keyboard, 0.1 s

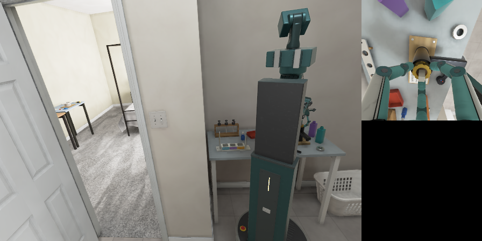R 956 739 1448, 0 100 0, -49 0 -87, 42, tips 0 -29 153, 25 14 153, -25 15 153. Base. Camera 911, -4 38 92, 99 11 0

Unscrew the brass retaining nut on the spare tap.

> q8 x20
